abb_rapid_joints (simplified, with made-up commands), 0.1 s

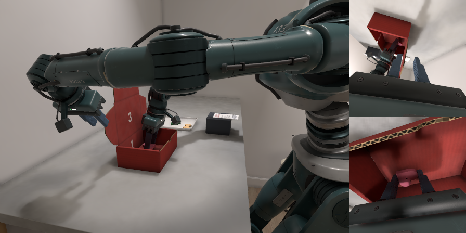R joints 90 10 -118 79 82 -59 77, 522 -21 28, 22 0 -97, 2 100 1, 45. L joints 84 37 -88 53 133 -78 -81, 590 193 175, -5 -71 -70, 100 -2 -5, 28. Torso joints 420. Base. Camera 223 740 362, 25 -93 -27, -97 -26 0
T_ROB_R: MoveAbsJ [90.1,9.5,-117.7,79.4,81.7,-58.7,76.6], v10, fine, tool0;
T_ROB_R: g_MoveTo 44.9;
T_ROB_L: MoveAbsJ [83.8,37.5,-88.4,53.1,132.7,-78.3,-81.0], v10, fine, tool0;
T_ROB_L: g_MoveTo 28.1;
Set_torso [419.6];
Set_base [0.0,0.0,0.0];

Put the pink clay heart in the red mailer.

T_ROB_R: MoveAbsJ [88.9,9.1,-117.6,77.0,81.3,-58.1,75.3], v100, fine, tool0;
T_ROB_R: g_MoveTo 42.4;
